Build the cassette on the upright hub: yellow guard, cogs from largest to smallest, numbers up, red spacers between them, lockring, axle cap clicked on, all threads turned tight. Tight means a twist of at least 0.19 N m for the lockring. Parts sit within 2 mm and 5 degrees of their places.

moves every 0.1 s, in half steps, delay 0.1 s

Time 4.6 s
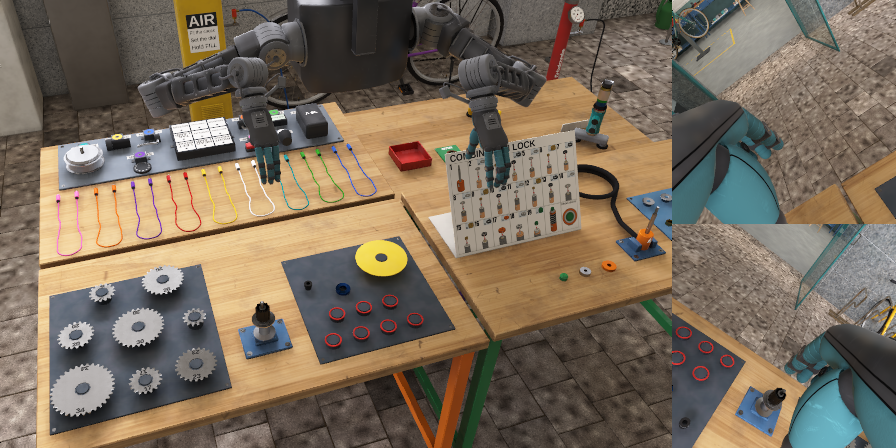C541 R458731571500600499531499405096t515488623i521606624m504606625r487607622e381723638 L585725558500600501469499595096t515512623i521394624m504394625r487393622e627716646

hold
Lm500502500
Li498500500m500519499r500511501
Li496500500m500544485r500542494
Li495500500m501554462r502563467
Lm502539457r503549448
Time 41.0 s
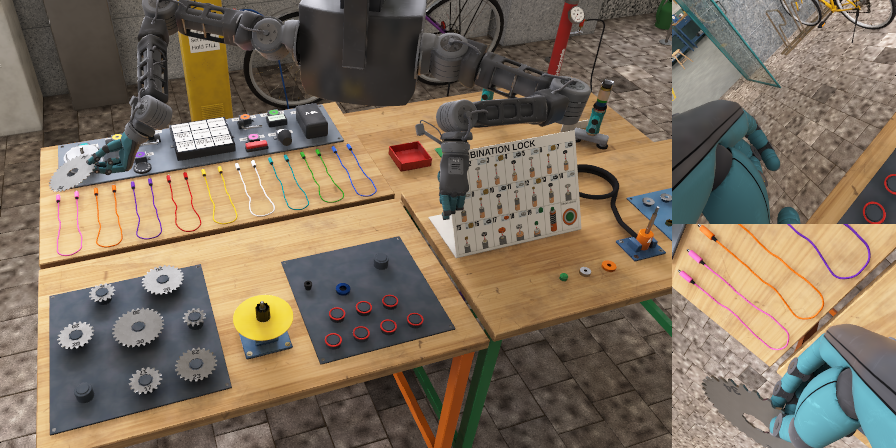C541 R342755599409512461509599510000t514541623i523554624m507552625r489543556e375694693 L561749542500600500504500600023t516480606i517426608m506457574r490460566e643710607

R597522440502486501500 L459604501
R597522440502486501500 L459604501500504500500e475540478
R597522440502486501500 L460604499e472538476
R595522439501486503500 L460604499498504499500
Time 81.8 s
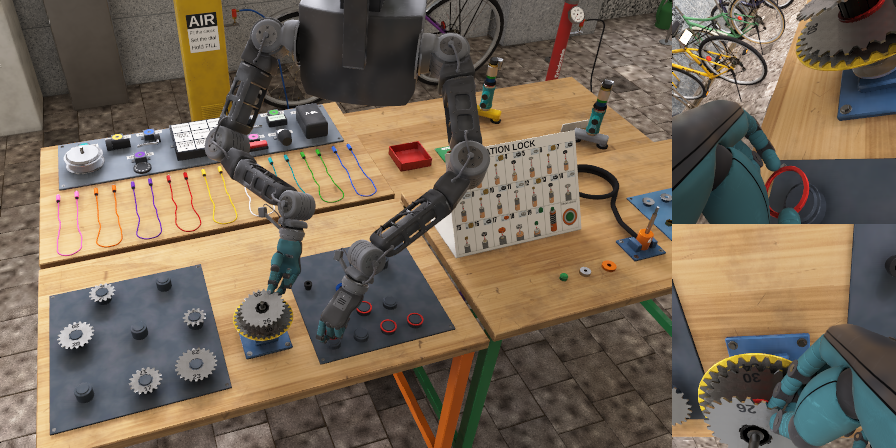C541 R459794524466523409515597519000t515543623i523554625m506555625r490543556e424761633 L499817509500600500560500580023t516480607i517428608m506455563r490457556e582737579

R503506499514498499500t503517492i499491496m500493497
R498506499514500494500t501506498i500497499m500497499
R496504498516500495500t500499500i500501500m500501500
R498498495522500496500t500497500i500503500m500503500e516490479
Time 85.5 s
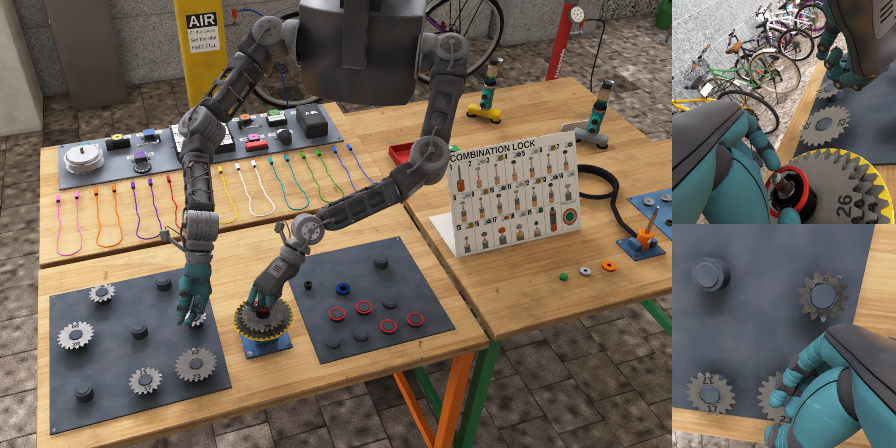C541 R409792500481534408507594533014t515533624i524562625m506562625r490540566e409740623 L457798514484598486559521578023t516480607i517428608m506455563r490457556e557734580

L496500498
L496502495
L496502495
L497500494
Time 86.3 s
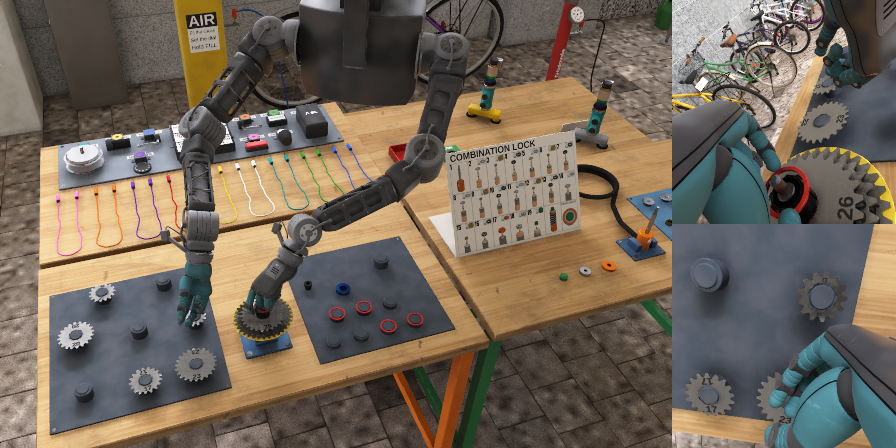C541 R409792501481534408507594533014t515533624i524562625m506562625r490540566e409740623 L456798513486598488560518578023t516480607i517429608m506455563r490457556e554733581

R520526504i500513500m500513500 L498504495519500485500
R533544511 L496502495523500483500
R538550513 L497502496522500484500
R535546511 L500504500515500490500t501492497i501506499r500499500
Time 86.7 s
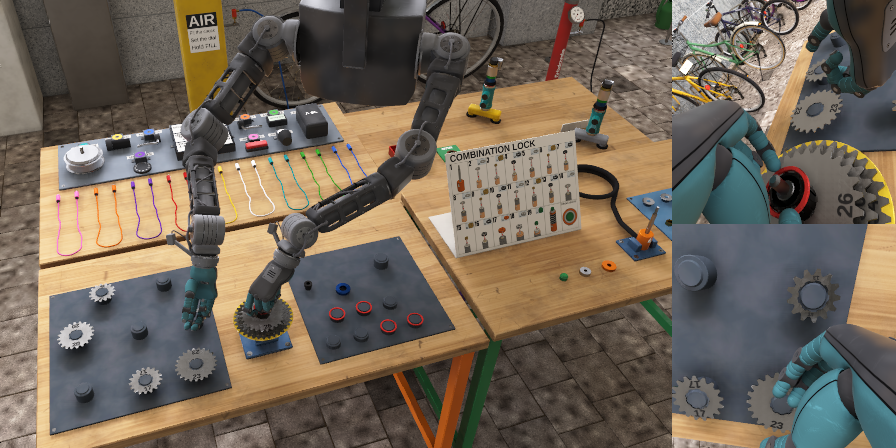C541 R414798502481534408507594534039t515520624i524574625m506574625r490540566e412744623 L456799513496600501561502579023t516480607i517429608m506455563r490457556e543729583

R526532507t500499500 L501504503t500494498i500505499
R513518505 L501508503t500498499i500502499r500501500
L502510501t500502500i500500499r500501500
Lt498504501i500498499
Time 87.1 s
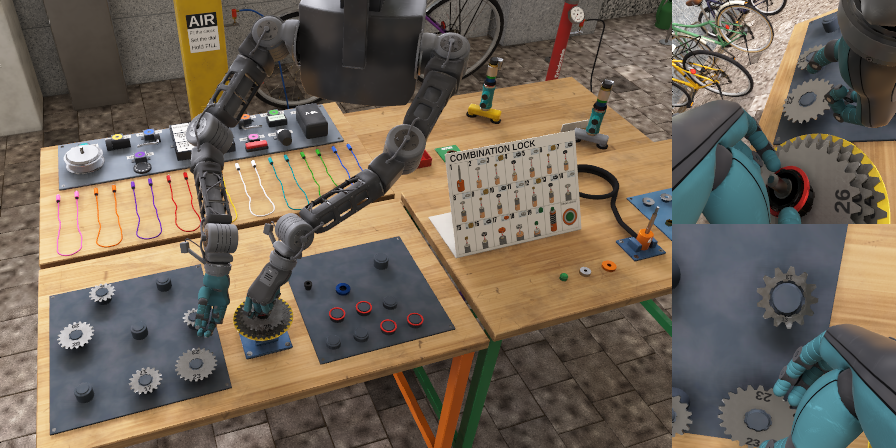C541 R419804503481534408507594533040t515519624i524574625m506574625r490540566e413746624 L456800513499600505561497579023t517479607i516428609m506455563r490457556e541729584

Lt499506501i500495499
Lt499504501m500500501r500500501
R500500500 L500498500t501501500m500501505r500501505
L497484501m500502507r500502506
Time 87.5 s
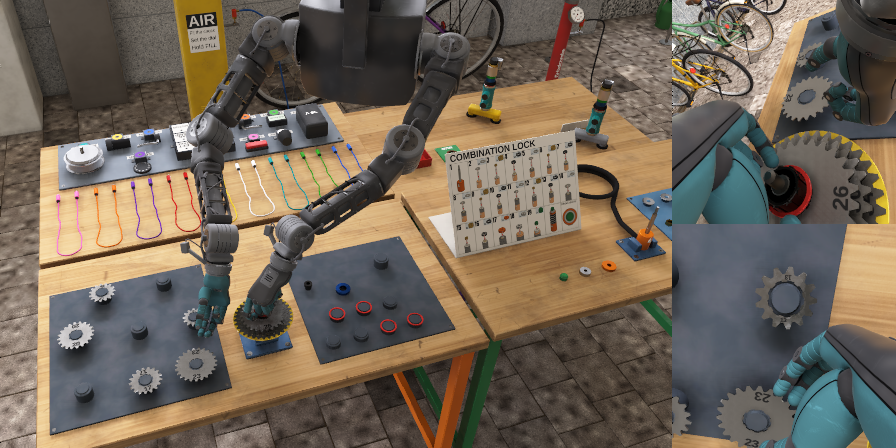C541 R419804503481534408507594533040t515519624i524574625m506574625r490540566e413746624 L456801513499600505561497579031t515485608i516423607m506455564r490458557e541729584

L500464500t500499499m500501507r500502506
L503440499t500499499m500500506r500501505
R500500500 L511428501
L538444513r500500502e579484465
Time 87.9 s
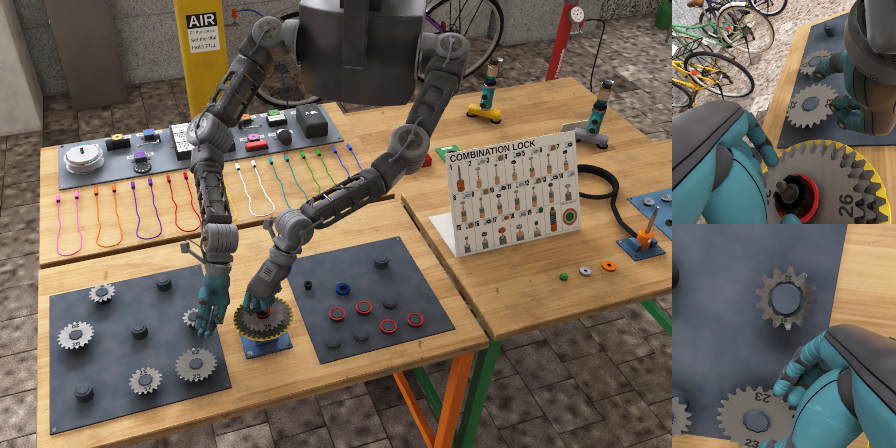C541 R419804503481534408507594533040t515519624i524574625m506574625r490540566e413746624 L457792513499600505561497579029t516484607i516423607m506457573r490460564e547726580

L572472527498500499500m500500501e615496466
L594508536e627512479
L599536539498500499500e618524494
L599556539e612530507
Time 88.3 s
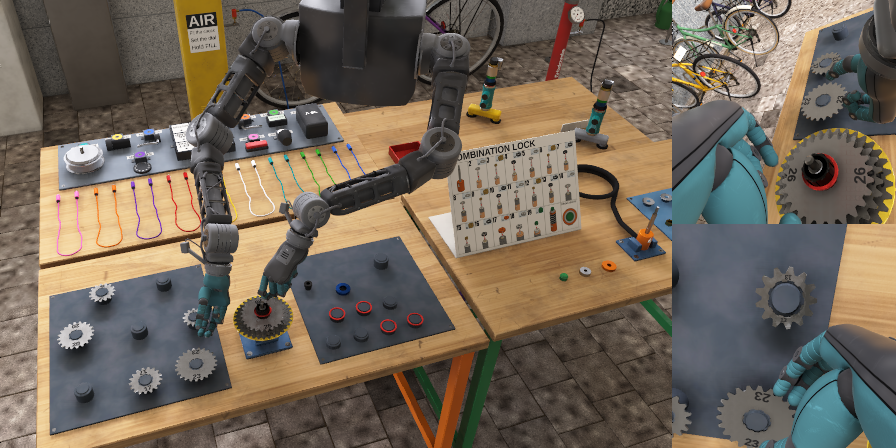C541 R419804503481534408507594533040t515519624i524574625m506574625r490540566e413746624 L471788519499600503560498580029t516484607i516423607m506457574r490460566e571727575

L599558539498500499500e606526513
L599558539e601522519
L598556538e595520525
L599558536498500499500e590518531
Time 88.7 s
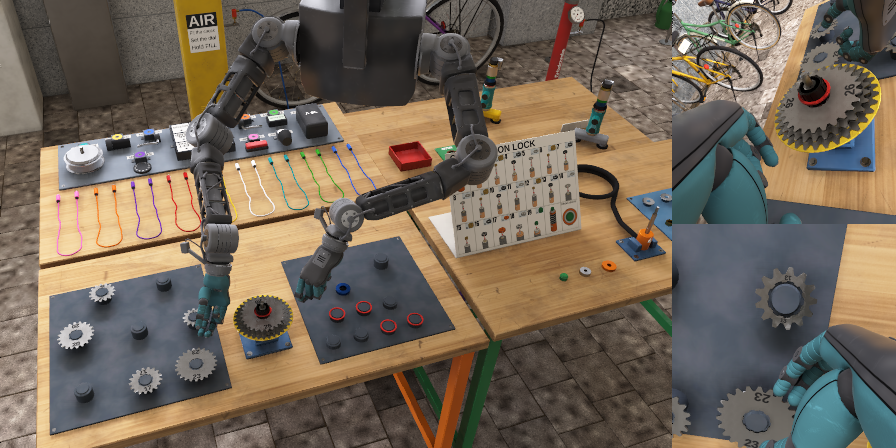C541 R419804503481534408507594533040t515519624i524574625m506574625r490540566e413746624 L492800527500600502560499580029t516484607i516423607m506457574r490460566e593732579

L599556536e587516537
L596556537e581510538
L591554534498500499500e573508538
L566550526
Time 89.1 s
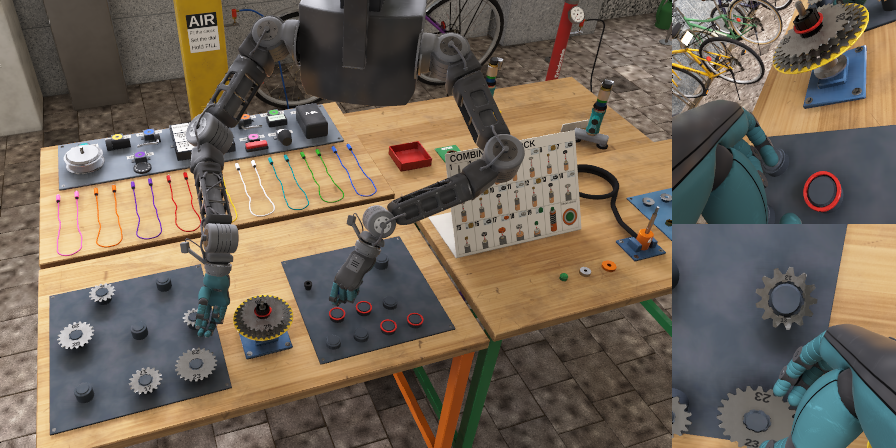C541 R419804503481534408507594533040t515519624i524574625m506574625r490540566e413746624 L512811534500600500560500580029t516484607i516423607m506457574r490460566e610735586

L537546515
L513530505
L504514500
hold
